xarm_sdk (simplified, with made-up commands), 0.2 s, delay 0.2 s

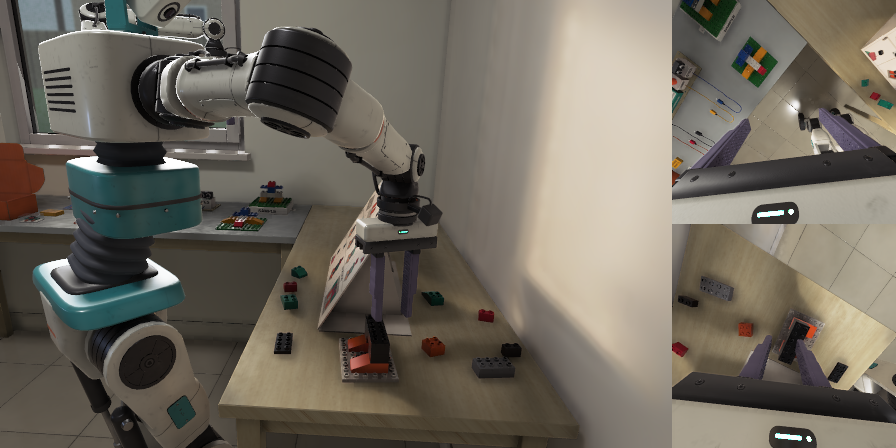R 278 -478 103, 1 0 -100, -88 48 -1, 45. L 436 339 396, 0 0 -100, 0 -100 0, 128. Base. Camera -270 -864 445, 69 67 -27, 70 -72 3
right.set_servo_cartesian([278.2, -478.0, 103.5, -179.6, 0.0, -118.8])
right.set_gripper_position(300)
left.set_servo_cartesian([435.9, 339.4, 396.3, 180.0, 0.0, 0.0])
left.set_gripper_position(850)
base.move(0.0, 0.0, 0.0)

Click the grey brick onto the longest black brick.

right.set_servo_cartesian([327.3, -544.3, 116.2, -180.1, -0.1, -82.9])
right.set_gripper_position(355)
left.set_servo_cartesian([436.2, 339.2, 396.0, 180.0, 0.0, 0.0])
